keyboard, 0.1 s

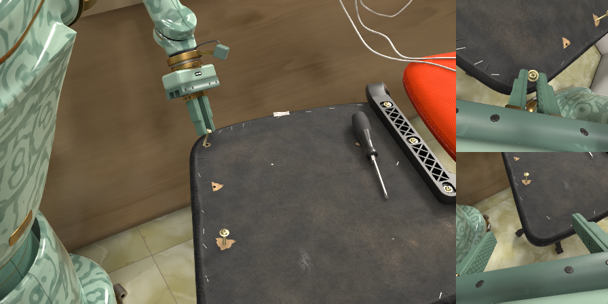R -38 634 334, 19 57 80, 97 -24 -6, 110. L -42 723 837, 29 75 -60, -62 -33 -71, 14. Camera 1300, 0 69 73, 100 -1 0

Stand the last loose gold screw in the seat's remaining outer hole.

L> f2 x7
